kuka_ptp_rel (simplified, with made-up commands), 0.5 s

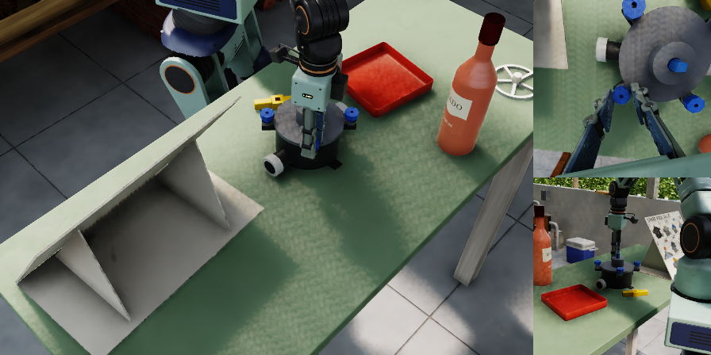R joints 57 36 9 94 -7 50 136, 368 -408 103, 0 -1 -100, 2 100 -1, 30. Torso joints 430. Camera 590 -1219 992, -23 60 -77, 93 36 0

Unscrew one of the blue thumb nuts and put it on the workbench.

PTP_REL {A1 8.08, A2 1.44, A3 11.41, A4 -0.39, A5 -8.93, A6 1.56, A7 -41.64}
GRIP(17.2)
